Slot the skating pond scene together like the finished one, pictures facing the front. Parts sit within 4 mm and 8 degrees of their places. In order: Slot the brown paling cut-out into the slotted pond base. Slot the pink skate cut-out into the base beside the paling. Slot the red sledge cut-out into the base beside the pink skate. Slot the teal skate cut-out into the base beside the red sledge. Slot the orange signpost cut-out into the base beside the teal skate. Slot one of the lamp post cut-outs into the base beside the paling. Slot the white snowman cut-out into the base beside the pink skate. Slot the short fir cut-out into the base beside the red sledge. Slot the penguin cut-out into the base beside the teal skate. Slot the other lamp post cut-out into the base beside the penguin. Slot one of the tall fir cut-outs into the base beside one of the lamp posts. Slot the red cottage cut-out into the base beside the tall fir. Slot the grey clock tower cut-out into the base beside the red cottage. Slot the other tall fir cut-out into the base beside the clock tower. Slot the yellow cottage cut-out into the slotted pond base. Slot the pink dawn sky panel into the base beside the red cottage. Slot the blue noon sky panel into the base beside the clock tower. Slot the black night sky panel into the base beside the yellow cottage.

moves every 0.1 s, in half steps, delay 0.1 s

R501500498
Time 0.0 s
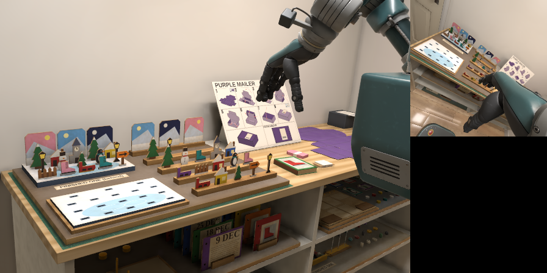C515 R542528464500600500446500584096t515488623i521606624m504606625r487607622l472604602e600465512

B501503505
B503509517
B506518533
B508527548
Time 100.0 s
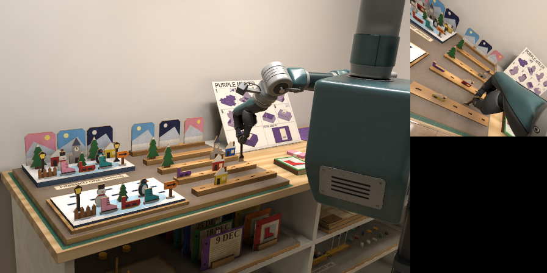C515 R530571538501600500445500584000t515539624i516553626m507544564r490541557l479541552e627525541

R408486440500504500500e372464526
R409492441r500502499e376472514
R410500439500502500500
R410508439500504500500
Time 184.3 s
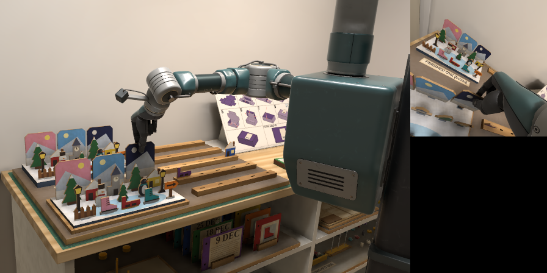C515 R459577519499600504450496587000t515539624i516553626m507544563r490542556l478542551e543527542

R501498498
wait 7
R501500498
hold
R500500497
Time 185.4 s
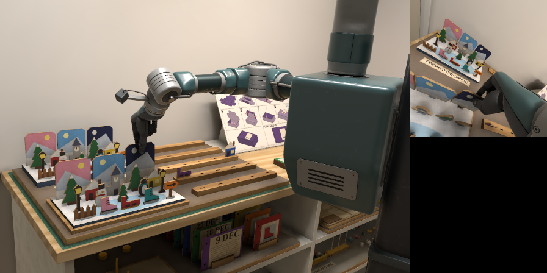C515 R460577519499600504450496587000t515539624i516553626m507544563r490542556l478542551e542527542

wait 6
R500502497500496500500
R500506497
R500510497
R501510496
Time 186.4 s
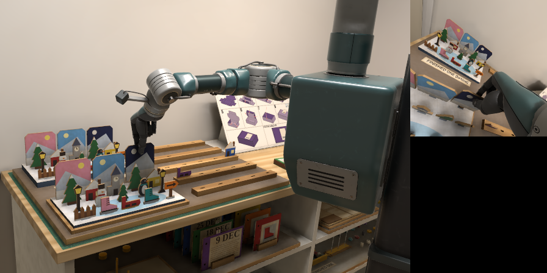C515 R459578519499600504449496586000t515539624i516553626m507544563r490542556l478542551e543528542

R501508496
R501506498
R501504498
hold
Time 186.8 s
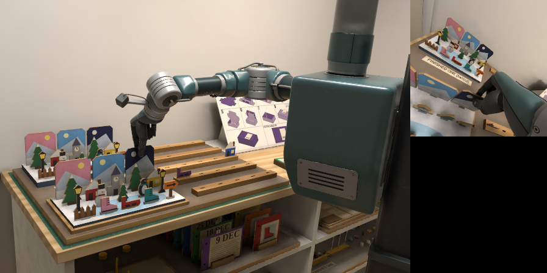C515 R459579519498600504449496586000t515539624i516553626m507544563r490542556l478542551e543529542

hold
hold
R502504494503500502500
R506508489506500505500
R506510489506500505500
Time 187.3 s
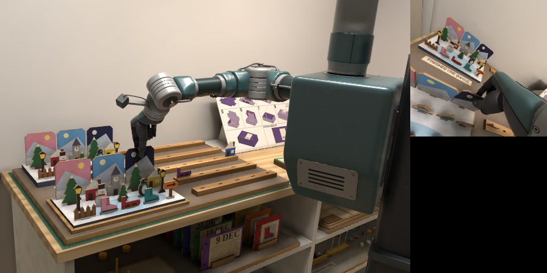C515 R459580519498600504449495586000t515539624i516553626m507544563r490542556l478542551e543529542

R505510494506500502500
R504508495
hold
hold
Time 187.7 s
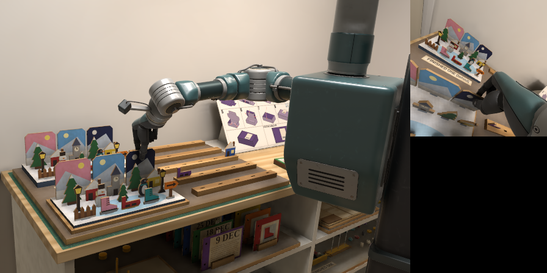C515 R460581518496600508449491585000t515539624i516553626m507544563r490542556l478542551e542530542

Rt503511496i502490496m500501499r500501499
Rt501505499i501495499
R500502497t500499500i499500500m500499500r500499500
R500500497t500498500i500500499m500499501r500499500
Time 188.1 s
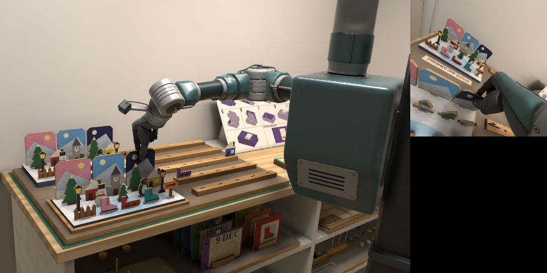C515 R460581518496600508449491585000t515539624i516554626m507545563r490543556l478542551e542530542

Rt500498500i500501499
R501494498t500498500i500502500
R502482497t500496500i499504500
R502468497t500493500i499508500m500498503r500498503l501498503
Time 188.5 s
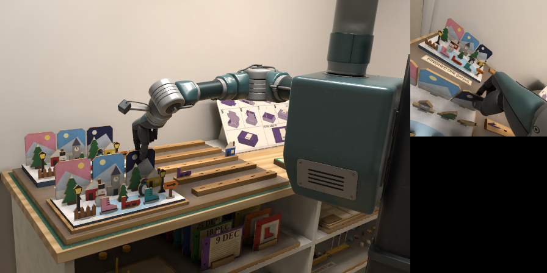C515 R460581518496600508449491585000t515536624i516555626m507544564r490542556l478542551e542530542

R508458499t500495500m500499507r500499506l500499503
R519450502500498500500t500499500i499503500r500499505l501498505
R544446508498496499500t500497500i499505500l500499503
R567446514495492496500t501498500i500502500m499500502r500500502
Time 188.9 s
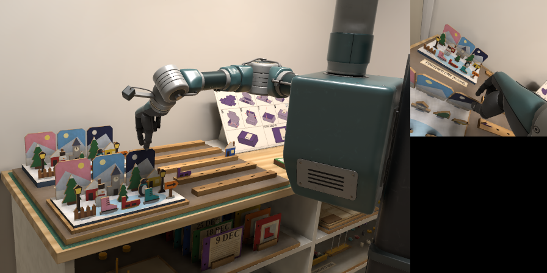C515 R463571518496600508448491585007t515531624i515562625m507543570r490540561l479540555e544525543

R583452516492490494500t500494500i500506500m499500502r500500502l500500502
R588458517490488493500t500498500i500502500m500500502r500500502
R586470516492490494500t500493500i500507500m500500502r500500502
R577480514t500498500i500502500m500500502r500500502l500500501
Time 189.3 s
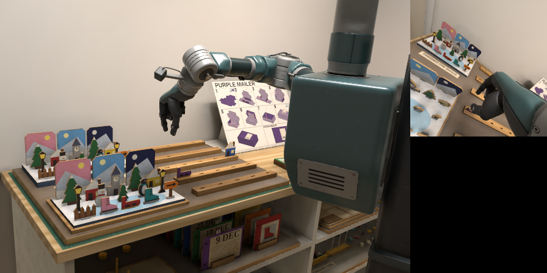C515 R481561523499600502441498581013t515527624i515567625m506543572r490540564l478540558e561521551

R557492508500498497500t500493500i500507500r500500502
R535500504l501500501
R516502499
hold
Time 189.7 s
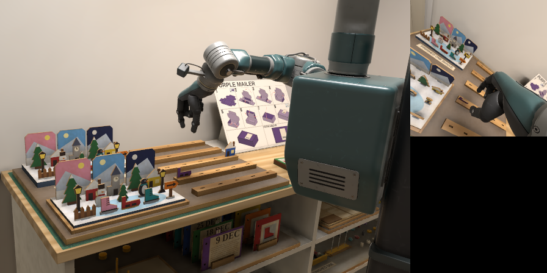C515 R492560525500600501440499580024t515520624i515574625m506543574r490540566l479540559e574520554

Rl500499501
hold
hold
hold
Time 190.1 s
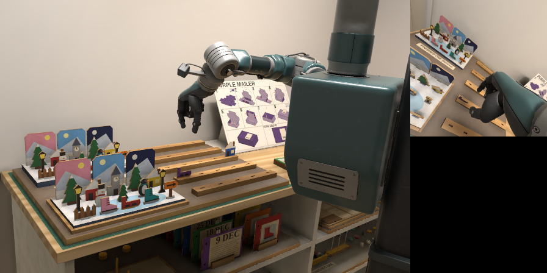C515 R493560525501600501440500580025t515519624i515575625m506543574r490540566l479539560e574520554

hold
hold
hold
hold
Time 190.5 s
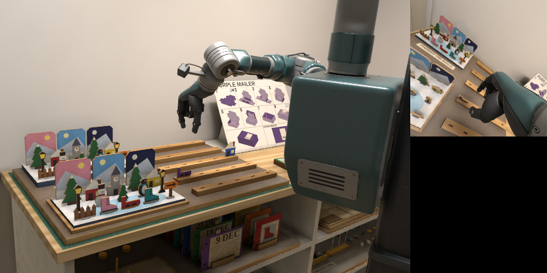C515 R493560525501600501440500580025t515519624i515575625m506543574r490540566l479539560e574520554

done
